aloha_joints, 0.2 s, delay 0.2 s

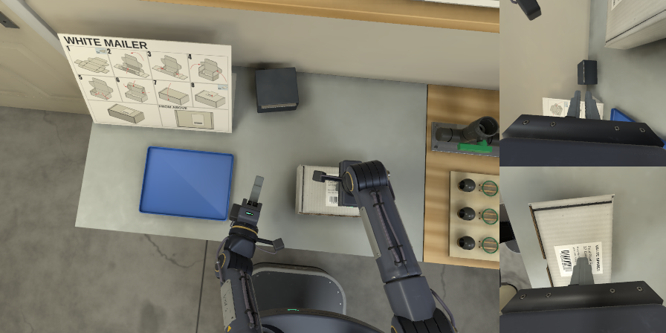R joints -43 51 -33 68 7 73 -75, 542 -23 92, 1 0 -100, 100 3 1, 0. L joints -60 28 -74 131 -35 -42 -62, 529 201 156, 94 -18 -30, -30 5 -95, 9. Torso joints 413. Base. Camera 427 214 1078, 15 1 -99, 9 -100 0
[-1.047, 0.482, -1.289, 2.279, -0.608, -0.737, -1.090, 0.08, -0.747, 0.884, -0.584, 1.189, 0.115, 1.271, -1.313, 0.00, 0.413, 0.000, 0.000, 0.000]

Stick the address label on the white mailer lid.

[-1.024, 0.455, -1.288, 2.258, -0.656, -0.716, -1.074, 0.08, -0.790, 0.862, -0.613, 1.283, 0.130, 1.214, -1.316, 0.00, 0.413, 0.000, 0.000, 0.000]
